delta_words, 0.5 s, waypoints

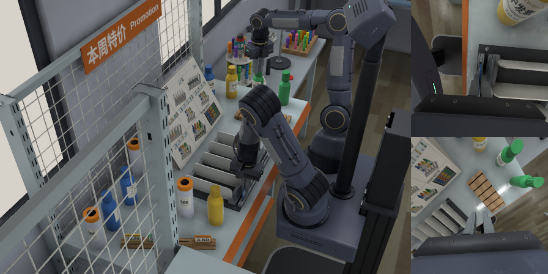R 196 1005 1653, 0 100 -1, 87 0 49, 14. L 122 1224 1193, 0 100 0, -90 0 44, 3. Base. Camera 1278, -1 64 77, 100 2 0

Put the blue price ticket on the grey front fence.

R right 0 L left 2 down 11 near 2 close 3 B500500500
